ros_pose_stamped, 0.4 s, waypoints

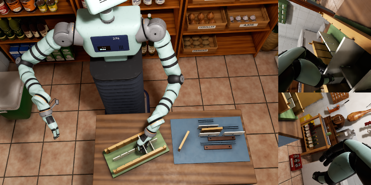R 475 -321 203, 39 -16 -91, 79 56 24, 24, tips 13 21 105, 18 57 105, 3 57 105. L 547 147 94, 37 14 -92, -46 89 -5, 0, tips 13 -32 105, 18 -43 106, 3 -46 105. Base. Camera 910 164 1487, -45 -2 -89, 4 100 -4
right_pose: {position: {x: 0.4750, y: -0.3208, z: 0.2026}, orientation: {x: 0.469, y: 0.857, z: 0.025, w: 0.214}}
right_gripper: {position: 0.0238}
right_thumb: {thumb_x: 0.0125, thumb_y: 0.0209, thumb_z: 0.1046}
right_index: {index_x: 0.0178, index_y: 0.0574, index_z: 0.1050}
right_middle: {middle_x: 0.0035, middle_y: 0.0573, middle_z: 0.1054}
left_pose: {position: {x: 0.5473, y: 0.1465, z: 0.0937}, orientation: {x: -0.236, y: 0.951, z: 0.026, w: 0.200}}
left_gripper: {position: 0.0001}
left_thumb: {thumb_x: 0.0132, thumb_y: -0.0316, thumb_z: 0.1045}
left_index: {index_x: 0.0180, index_y: -0.0431, index_z: 0.1058}
left_middle: {middle_x: 0.0032, middle_y: -0.0456, middle_z: 0.1050}
base: {forward: 0.0000, left: 0.0000, turn_left: 0.000}

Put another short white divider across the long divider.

right_pose: {position: {x: 0.4752, y: -0.3209, z: 0.2025}, orientation: {x: 0.469, y: 0.857, z: 0.024, w: 0.214}}
right_gripper: {position: 0.0239}
right_thumb: {thumb_x: 0.0125, thumb_y: 0.0204, thumb_z: 0.1045}
right_index: {index_x: 0.0178, index_y: 0.0573, index_z: 0.1050}
left_pose: {position: {x: 0.5466, y: 0.1466, z: 0.0751}, orientation: {x: -0.236, y: 0.951, z: 0.026, w: 0.200}}
left_gripper: {position: 0.0000}
left_thumb: {thumb_x: 0.0155, thumb_y: -0.0416, thumb_z: 0.1014}
left_index: {index_x: 0.0171, index_y: -0.0361, index_z: 0.1034}
left_middle: {middle_x: 0.0034, middle_y: -0.0442, middle_z: 0.1046}
base: {forward: 0.0000, left: 0.0001, turn_left: 0.000}
